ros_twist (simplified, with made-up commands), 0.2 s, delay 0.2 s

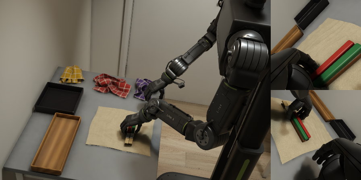R 315 -142 67, 0 0 -100, 91 42 0, 40, tips 12 13 104, 18 66 106, 3 66 105, -11 66 102, -24 68 92. L 394 34 19, 0 1 -100, -100 3 0, 35, tips 12 -16 104, 17 -64 105, 4 -64 105, -10 -64 102, -24 -66 92. Base. Camera 336 1093 1111, 5 -78 -63, -98 -15 11

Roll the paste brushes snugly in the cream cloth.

right_twist: {linear: {x: 0.000, y: 0.006, z: -0.003}, angular: {x: 0.00, y: 0.01, z: -0.07}}
right_gripper: {position: 0.037}
right_thumb: {thumb_x: 0.001, thumb_y: 0.009, thumb_z: 0.000}
right_index: {index_x: 0.000, index_y: -0.007, index_z: 0.000}
right_middle: {middle_x: 0.000, middle_y: 0.000, middle_z: 0.000}
right_ring: {ring_x: 0.000, ring_y: -0.005, ring_z: 0.000}
right_little: {little_x: 0.000, little_y: 0.000, little_z: 0.000}
left_twist: {linear: {x: 0.000, y: 0.000, z: 0.040}, angular: {x: 0.00, y: 0.00, z: 0.00}}
left_gripper: {position: 0.039}
left_thumb: {thumb_x: 0.000, thumb_y: 0.000, thumb_z: 0.000}
left_index: {index_x: 0.000, index_y: 0.000, index_z: 0.000}
left_middle: {middle_x: 0.000, middle_y: 0.000, middle_z: 0.000}
left_ring: {ring_x: 0.000, ring_y: 0.000, ring_z: 0.000}
left_little: {little_x: 0.000, little_y: 0.000, little_z: 0.000}
cmd_vel: {linear: {x: 0.000, y: 0.000}, angular: {z: 0.00}}
